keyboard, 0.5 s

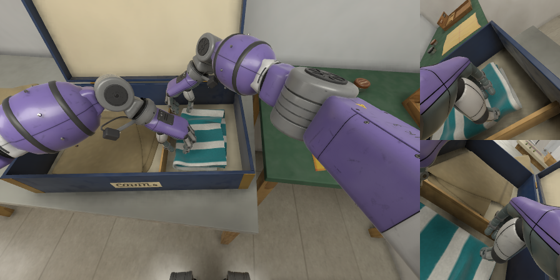R -95 432 431, 0 100 0, -100 0 -2, 25, tips 14 27 124, 21 67 126, 4 67 126, -12 68 122. L -93 432 271, 0 100 0, -100 0 -1, 25, tips 14 -27 124, 21 -67 125, 4 -67 125, -13 -67 122. Base. Head 0 55. Camera 507, 0 82 57, 100 0 0

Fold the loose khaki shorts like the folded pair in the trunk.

R> d27 r38 s16 e7 z3 thumb 0 -2 0 index 0 2 0 middle 0 2 0 ring 0 1 0 L> a9 r38 s1 q6 z6 thumb 0 3 0 index 0 -3 0 middle 0 -2 0 ring 0 -3 0
